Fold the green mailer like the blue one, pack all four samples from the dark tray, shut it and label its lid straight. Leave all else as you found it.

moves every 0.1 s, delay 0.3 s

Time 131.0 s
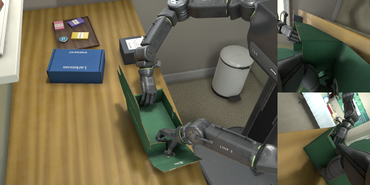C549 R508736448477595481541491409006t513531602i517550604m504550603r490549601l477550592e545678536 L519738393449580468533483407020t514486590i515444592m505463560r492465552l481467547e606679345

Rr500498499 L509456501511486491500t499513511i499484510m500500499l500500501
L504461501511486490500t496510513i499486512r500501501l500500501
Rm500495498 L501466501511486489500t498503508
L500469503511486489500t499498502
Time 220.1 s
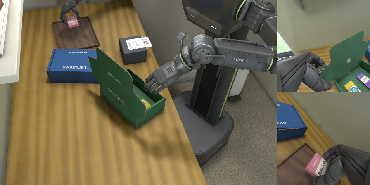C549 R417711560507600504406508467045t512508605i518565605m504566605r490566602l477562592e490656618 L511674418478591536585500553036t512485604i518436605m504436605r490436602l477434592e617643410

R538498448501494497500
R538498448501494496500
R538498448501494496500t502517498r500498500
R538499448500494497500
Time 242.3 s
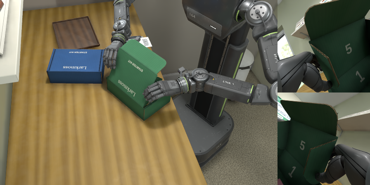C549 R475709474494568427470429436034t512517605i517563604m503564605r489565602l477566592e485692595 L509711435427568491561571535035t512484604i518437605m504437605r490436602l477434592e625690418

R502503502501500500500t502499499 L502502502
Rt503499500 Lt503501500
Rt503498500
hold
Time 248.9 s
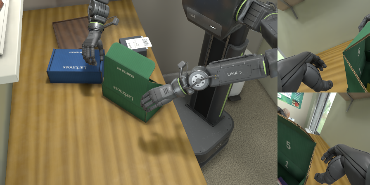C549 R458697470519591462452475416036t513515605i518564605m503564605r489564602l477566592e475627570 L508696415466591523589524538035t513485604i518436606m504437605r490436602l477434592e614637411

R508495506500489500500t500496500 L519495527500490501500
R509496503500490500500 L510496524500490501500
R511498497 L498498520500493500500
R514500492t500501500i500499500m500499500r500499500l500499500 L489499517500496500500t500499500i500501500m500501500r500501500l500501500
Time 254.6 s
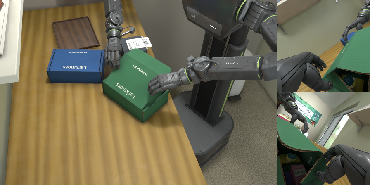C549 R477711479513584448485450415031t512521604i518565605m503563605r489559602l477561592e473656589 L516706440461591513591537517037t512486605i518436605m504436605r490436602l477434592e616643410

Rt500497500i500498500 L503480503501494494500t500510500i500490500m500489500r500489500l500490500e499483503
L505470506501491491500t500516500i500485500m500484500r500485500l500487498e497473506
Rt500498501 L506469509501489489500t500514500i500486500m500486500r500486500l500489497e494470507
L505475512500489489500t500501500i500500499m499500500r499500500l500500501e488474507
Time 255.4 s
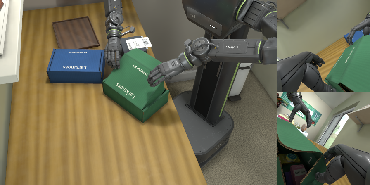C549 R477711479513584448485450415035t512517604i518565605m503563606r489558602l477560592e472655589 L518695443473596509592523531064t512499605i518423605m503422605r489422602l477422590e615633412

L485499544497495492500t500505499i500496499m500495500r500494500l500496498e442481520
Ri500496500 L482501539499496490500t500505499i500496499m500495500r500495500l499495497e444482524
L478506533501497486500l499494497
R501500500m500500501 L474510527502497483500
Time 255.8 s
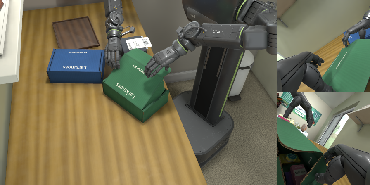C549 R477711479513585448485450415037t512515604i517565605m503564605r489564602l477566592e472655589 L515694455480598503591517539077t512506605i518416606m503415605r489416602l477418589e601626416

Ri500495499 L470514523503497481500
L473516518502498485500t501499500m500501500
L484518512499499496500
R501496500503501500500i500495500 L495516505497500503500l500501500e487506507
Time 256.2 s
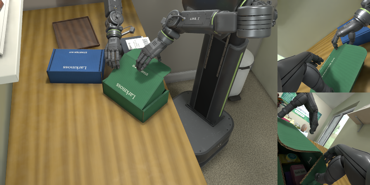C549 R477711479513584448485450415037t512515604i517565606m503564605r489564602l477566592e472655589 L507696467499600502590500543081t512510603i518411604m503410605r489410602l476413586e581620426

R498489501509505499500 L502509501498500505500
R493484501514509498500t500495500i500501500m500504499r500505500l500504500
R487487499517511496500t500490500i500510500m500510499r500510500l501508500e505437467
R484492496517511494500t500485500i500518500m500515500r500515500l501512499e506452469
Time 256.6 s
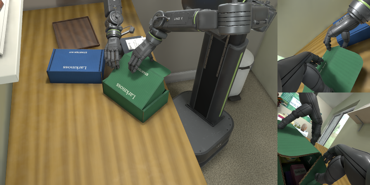C549 R477710479513585450484452414036t512515604i518563605m503564606r489564602l477566592e472654588 L501703471505600501590495544081t513510603i518411604m503411605r489410602l477413586e569623433

R485495493513508494500t500482500i500520500m500518500r500517500l500513497e505471473
R487497492509506494500t501483498i500516499m500517500r500514500l500511496e503483478 Lt499500500
R489498492507505494500t501488498l499509496e502490481
R490498491506505495500i500506499r500506499l499507496e501493482
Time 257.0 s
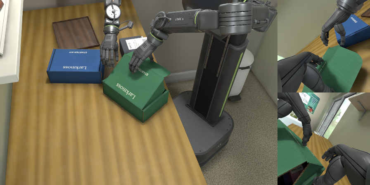C549 R472707479514593466470471409058t512504605i518574606m503575605r489576603l477576591e473634579 L502703471504600501590496544081t513509603i518411604m503411605r489410602l476413586e569623433

R490498490506505495500e501495482 Lt500500499
R488499488507505494500e500499482 L501500500t500499499
R487499487507505493500r500501500l500502499e496511487
R487499486507504493500 Lt500497501
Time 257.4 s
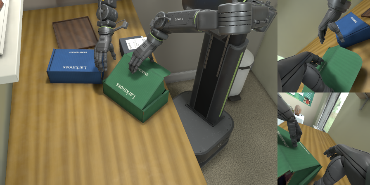C549 R468707476519594473462481409081t513490603i518588604m503589605r489588602l477586587e474629572 L502703471504600501590496544081t513510603i518411604m503411605r489410602l476413586e569623433

R485500483508505493500 Lt500496501
R481502473510507492500e494527473
R479506461511509492500
R481513449511509493500
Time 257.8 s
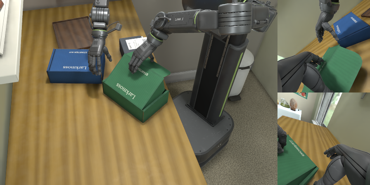C549 R462706471526595480456493410081t513489603i518589604m503589605r489590602l477587586e473631567 L502703471504600501590496544081t513509602i518411604m503411605r489410602l476413586e569623433

R488519443510509494500
R498525443509508495500
R509529449507507496500
R520534459
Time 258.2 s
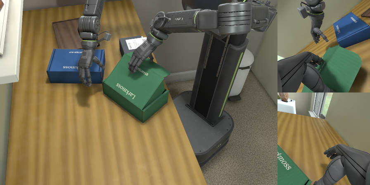C549 R455710457534593490448510416081t513489603i518589604m503589605r489590602l477588586e471641553 L501703471504600501590496544081t513507603i518411604m503411605r489410602l476413586e569623433

R524532472
R521524487
R515513498e504502493 Le500502499
R510505502500500501500
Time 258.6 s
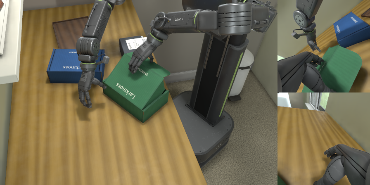C549 R458721440539592495443521421081t513489603i518589604m503589605r489590602l477588586e478652530 L502703470504600501590496544081t513507603i518411604m503411605r489410602l476413586e569623433

R507502504
R509501507
R509500509
hold
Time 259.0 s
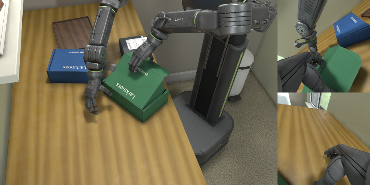C549 R463726438538592495442520421081t513489603i518589604m503589605r489590602l477588586e480654526 L502703471504600501590496544081t513507603i518411604m503411605r489410602l476413586e569623433

hold
hold
hold
hold
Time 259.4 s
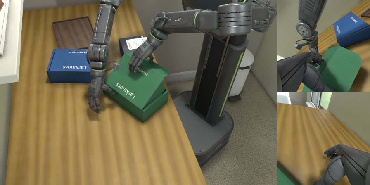C549 R465726440538592495442520421081t513489603i518589604m503589605r489590602l477588586e479652528 L502703471504600501590496544081t513507603i518411604m503411605r489410602l476413586e569623433

hold
R501498502
hold
R501498501
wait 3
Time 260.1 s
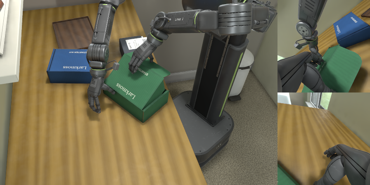C549 R465726440538592495442520421081t513489603i518589604m503589605r489590602l477588586e479651528 L502703471504600501590496544081t513507603i518411604m503411605r489410602l476413586e569623433

hold
hold
hold
hold
hold
Lt500499501
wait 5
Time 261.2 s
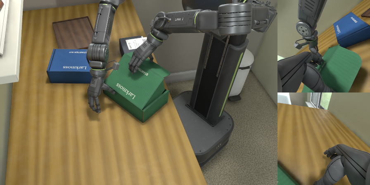C549 R465726440538592495442520421081t513489603i518589604m503589605r489590602l477588586e479651528 L502703471504600501590496544081t513506603i518411604m503411605r489410602l476413586e569623433

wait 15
Lt501500500
hold
hold
hold
hold
Lt500499500
hold
hold
hold
hold
hold
hold
hold
Lt499500500
hold
hold
hold
hold
hold
hold
hold
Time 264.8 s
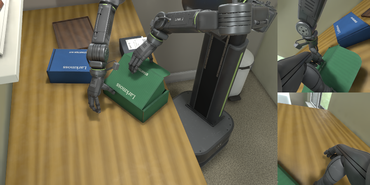C549 R465726440538592495442520421081t513489603i518589604m503589605r489590602l477588586e479651528 L502703471504600501590496544081t513506604i518411604m503411605r489410602l476413586e569623433

hold
Lt500499500
hold
hold
hold
hold
hold
hold
hold
Lt500499500
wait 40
Lt501499501
hold
hold
Lt500499500
hold
hold
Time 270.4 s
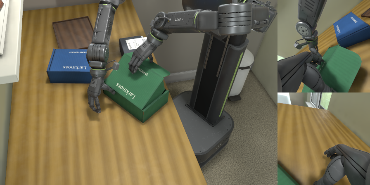C549 R465726440538592495442520421081t513489603i518589604m503589605r489590602l477588586e479651528 L502703471504600501590496544081t513506604i518411604m503411605r489410602l476413586e569623433

hold
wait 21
R505499498 L501503500497502507500t499497501i500503501m500503500r500503500l500500501
R508499496 L500506500494503514500t499496502i500504501m500504500r500504500
R507499496 L500507500493504517500r500504500l500501501
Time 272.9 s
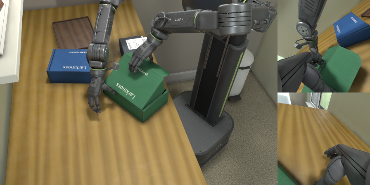C549 R465726440538592495442520421081t513489603i518589604m503589605r489590602l477588586e479651528 L502703471504600501590496544081t513506604i518411604m503411605r489410602l476413586e569623433

L500507499494504516500r500501500
L500507498495503514500t500498500i500500499m500503500r500503500l500502501
L499507497497503512500t500496500i500499499m500505500r500504500l500502501
L498506497498503509500t499501500i500498499l500502501e501511494
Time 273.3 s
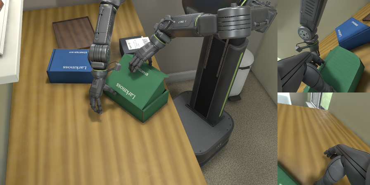C549 R466726439538592495442520421081t513489603i518589604m503589605r489590602l477588586e479651527 L501704470491600496591510541077t513505605i518417606m503415605r489414603l476413586e569625432

L498506496498503507500i500500499m500505500r500504500l500503502e501509495
L498505496499503505500t499498500i500500499m500499500l500505502e501508496
R502499501 L498504495499502504500t499488502i500496499m500501500
L498503495499502503500
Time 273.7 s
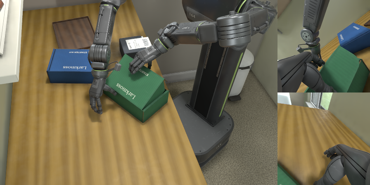C549 R467726439538592495442520421081t513489603i518589604m503589605r489590602l477588586e480651527 L500707469475597493589526536074t514507604i518421607m503419605r489418602l477416588e569630429

Rt500499500 L498503496500502503500
L498502496500502502500
Rt500498499
Rt500497499 L499500498500501501500
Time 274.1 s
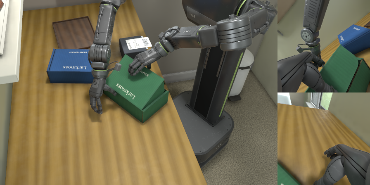C549 R467725439538592495442520421081t512491603i518589604m503589605r489590602l477588586e480651527 L499708468471595492589530534071t514504605i517420607m503421605r489420602l477423591e570632428

R501500501t500496498
Rt501496498
hold
Rt501498500
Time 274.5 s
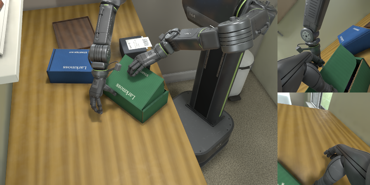C549 R467725439538592495442520421081t512492604i518589604m503589605r489590602l477588586e480651527 L498709467469595494589531532070t515503605i517419607m503421605r489420602l477423591e571633427

Rt501499500
Rt501500501
Rt501501500
hold
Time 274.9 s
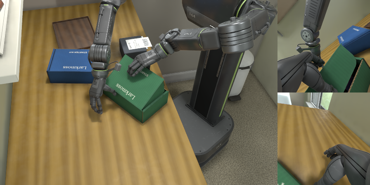C549 R467726439538592496442520421081t513492603i518589604m503589605r489590602l477588586e480651527 L498709467469595494589531532070t515503605i517419607m503421605r489420602l477423591e571633426

Lr500501500
Rt501498499
hold
Rt501498500
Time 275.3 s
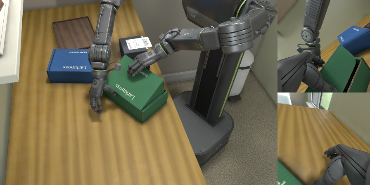C549 R467726439538592496442520421081t513495604i518589604m503589605r489590602l477588586e480651527 L498709467469595494589531532069t514501605i517419607m503421605r489420602l477422591e571633426

Rt501500500
hold
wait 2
Rt501498500
hold
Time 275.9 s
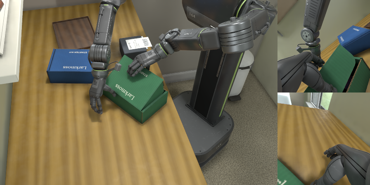C549 R467726439538592495442520421081t514496604i518589604m503589605r489590602l477588586e480651527 L498709467469595494589531532068t514501606i517419607m503421605r489421602l477421590e571633426

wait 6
Rt500497499
hold
hold
L500501498499500502500
L500502497499501504500
L499502496498501505500
L499502496498501504500
L500502497499501503500
L500501498
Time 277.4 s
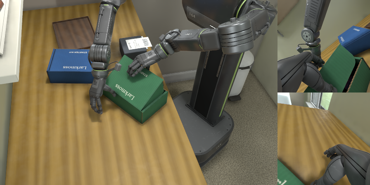C549 R467726439538592495442520421081t514496604i518589604m503589605r489590602l477588586e480651527 L498709467468595493589532532068t514501606i517419607m503421605r489421602l477421590e571634426

hold
hold
hold
hold
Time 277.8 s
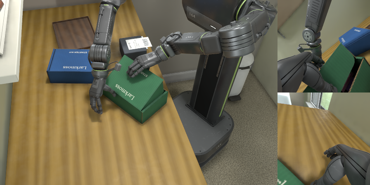C549 R467726439538592495442520421081t514496604i518589604m503589605r489590602l477588586e480651527 L498709465464593493588537530067t515500606i517419607m503421605r489421602l477421590e572635425

hold
hold
hold
hold
hold
Rt500498499
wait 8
L501507501498500504500
L503514503497500507500e493520500
L505518505496500509500e491525500
L505517506497500508500e492523500
